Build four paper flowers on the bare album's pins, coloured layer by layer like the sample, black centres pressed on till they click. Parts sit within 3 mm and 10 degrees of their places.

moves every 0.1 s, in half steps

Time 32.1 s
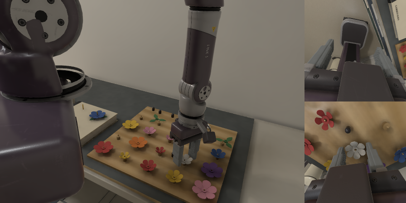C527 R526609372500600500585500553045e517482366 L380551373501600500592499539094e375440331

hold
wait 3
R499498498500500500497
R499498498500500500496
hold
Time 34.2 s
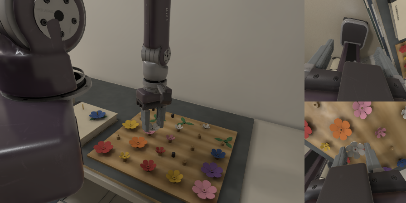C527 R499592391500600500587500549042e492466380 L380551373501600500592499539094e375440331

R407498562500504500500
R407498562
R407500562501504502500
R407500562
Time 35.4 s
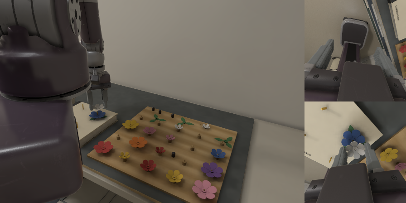C527 R449595426500600499591500542042e451475396 L380551373501600500592499539094e375439330

R492500503
hold
hold
R499504498
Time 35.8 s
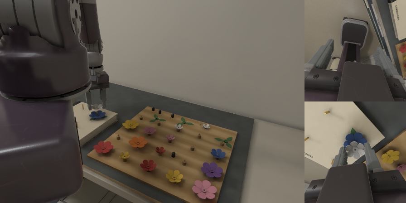C527 R448596426500600500591500542042e451475397 L380551373501600500592499539094e375439330

R499508498
R499510498
R499508498
R499508496
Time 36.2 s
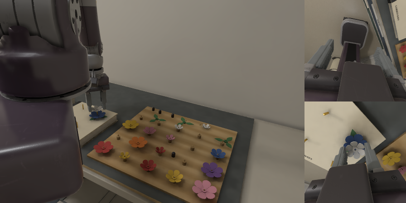C527 R448598427500600500591500542042e451477397 L380551373501600500592499539094e375439331

R499506496
R500510497
R499514498
R499514498
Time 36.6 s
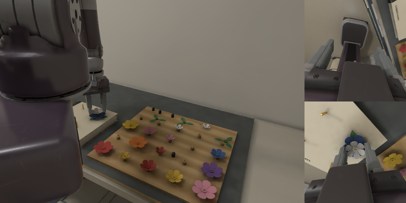C527 R448601426500600500591500542042e451479398 L380551373501600500592499539094e375439331

R499510498
hold
R500500497
hold
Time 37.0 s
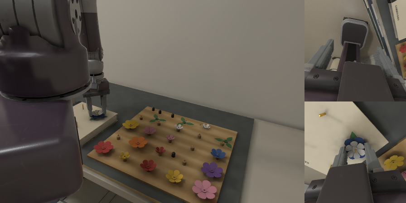C527 R448602426500600500591500542042e451481399 L380551373501600500592499539094e375439330

hold
R499498498500500500508
hold
hold
hold
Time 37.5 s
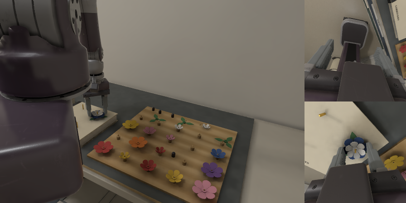C527 R448602426500600500591500542050e451481399 L380551373501600500592499539094e375439331

R499480496
R501462494
R511452479
R525452458500500500488
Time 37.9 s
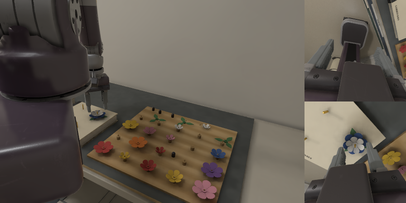C527 R449596425500600500591500542050e451475396 L380551373501600500592499539094e375439330

R538466432
R549486416
R554498407
R556500406
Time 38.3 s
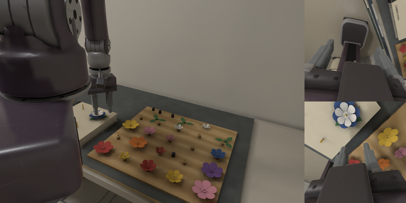C527 R458592409500600500591500542038e458468391 L380551373501600500592499539094e375439331

R556506406499498498500
R553514408e550508464 Le500498500
R551520410e554518468
R551524412500500500500e562524479
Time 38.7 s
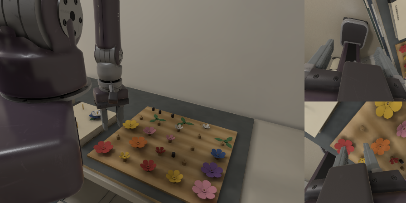C527 R470595390500600500590500543038e469468385 L380551373501600500592499539094e375439331

R547524420
R542526430
R531518448
R519512462
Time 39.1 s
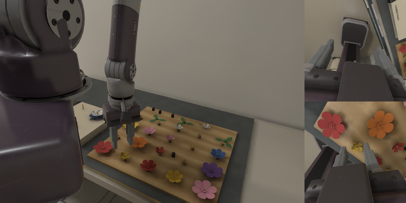C527 R479600376499600500590500543038e482474382 L381551373501600500592499539094e375439331

R508506478
R503502490
hold
hold
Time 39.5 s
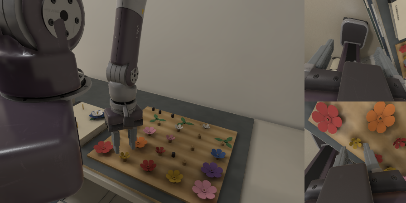C527 R481601374500600500590500543038e485475381 L380551373501600500592499539094e375439331

R500508500
R498518501
R498520501
R497518500
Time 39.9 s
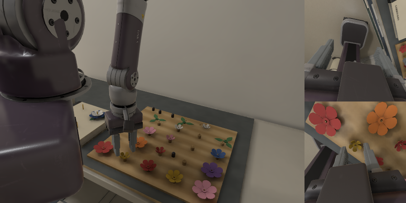C527 R481605374500600500590500543038e485478382 L380551373501600500592499539094e375439331

R499516498
R498516497
R499512498
R499508498
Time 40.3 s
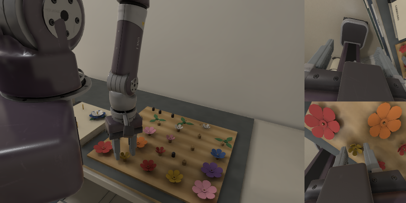C527 R481608374500600500590500543038e485482384 L380551373501600500592499539094e375439331

hold
hold
R499498498500500500495
hold
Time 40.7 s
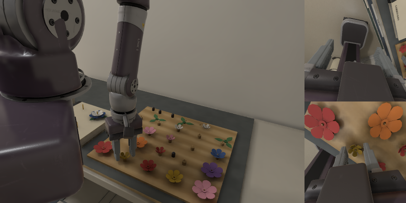C527 R481609374500600500590500543032e485483384 L380551373501600500592499539094e375439331

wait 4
R498498497
hold
R498498497
hold
hold
R499498498502500499497
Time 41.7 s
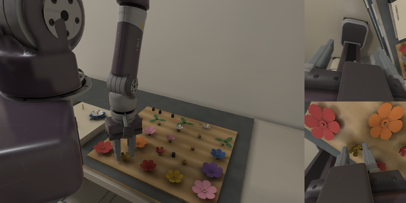C527 R480609374500600500590500543033e485483384 L380551373501600500592499539094e375439331

hold
hold
hold
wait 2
R498482497
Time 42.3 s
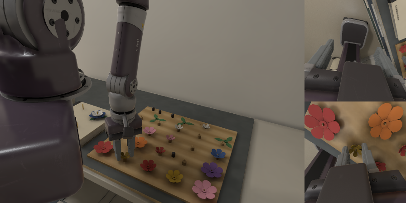C527 R480609374500600500590500543030e485483384 L380551373501600500592499539094e375439331

R499462498
R495440504500508500500
R487428513498518501500
R470436543500528500500
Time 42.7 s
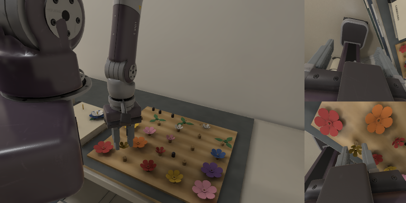C527 R479598376500600500593500538030e481471381 L380551373501600500592499539094e375439331

R454456571500534500500
R445478589500538500500e430480531 Le500502500
R441492594498540501500e437498536
R440500595500540500500e440510524 Le499498498
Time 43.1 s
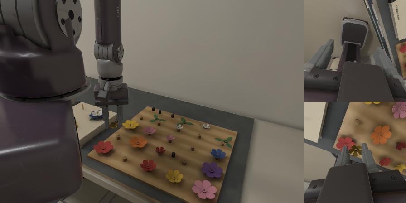C527 R468592393500600500599500512030e467465386 L380552373501600500592499539094e375439331

R441500597500538500500e444516516
R442498598502538499500e449520519
R439504591501538502500
R444510584501538502500
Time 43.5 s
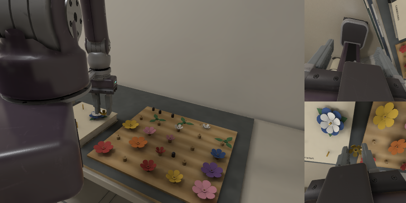C527 R456593413501600499599499485030e456469390 L380551373501600500592499539094e375440330

R451514574501538502500
R461514558503532500500
R474510538503524500500
R486504518501514502500
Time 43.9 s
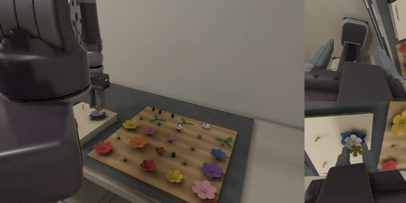C527 R448595426501600500593499463030e451476395 L380551373501600500592499539094e375440330

hold
hold
R499498498
R499500498
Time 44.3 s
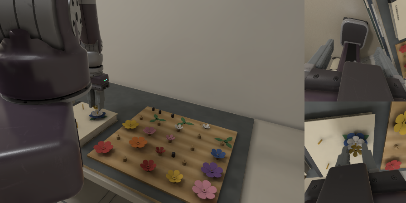C527 R447595426500600500592500461030e451476395 L380551373501600500592499539094e375440330

R499504498
R499508498
R502508499
R502508499
